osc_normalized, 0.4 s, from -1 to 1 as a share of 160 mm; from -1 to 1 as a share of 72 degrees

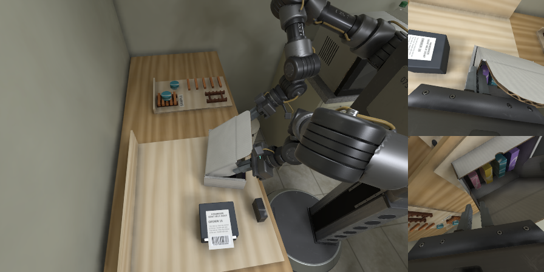R 512 -134 1078, 66 15 -74, 8 96 27, 18. L 544 78 1047, 71 0 -70, 2 -100 3, 2. Base. Camera 634 435 1680, 5 -61 -79, -100 -9 1

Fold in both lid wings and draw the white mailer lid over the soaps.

[-0.062, -0.041, 0.129, 0.343, 0.145, -0.031, 0.62, 0.000, 0.000, 0.000, 0.000, 0.000, 0.000, 0.99, 0.000, 0.000, 0.000]
